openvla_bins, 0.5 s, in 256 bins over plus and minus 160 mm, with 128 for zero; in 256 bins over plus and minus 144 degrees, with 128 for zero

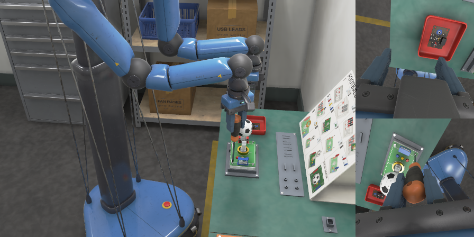R 192 23 1357, 3 80 60, -88 30 -36, 33. L 295 -95 1667, 3 80 60, -15 59 -79, 84. Base. Camera 1045, -3 -80 -60

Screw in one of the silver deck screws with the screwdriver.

128 135 133 129 154 148 0 128 128 128 128 128 128 228 128 128 128
